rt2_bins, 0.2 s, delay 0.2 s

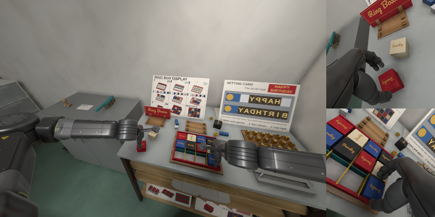R 450 -128 58, 0 0 -100, 100 0 0, 54, tips 15 12 125, 24 81 126, 7 82 126, -9 41 60, -21 40 55. L 447 245 64, 0 1 -100, -93 -36 0, 56, tips 14 -11 125, 24 -82 126, 6 -82 126, -10 -40 66, -21 -39 59. Base. Head 15 31. Camera 116 24 542, 79 22 -58, 26 -97 -2

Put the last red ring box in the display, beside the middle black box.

0 156 122 142 128 128 123 105 128 127 128 128 128 128 128 129 128 128 128 129 128 128 129 128 128 128 128 128 128 105 128 128 128 128 128 128 128 128 128 128 128 128 128 128 128 128 128 128 128 128
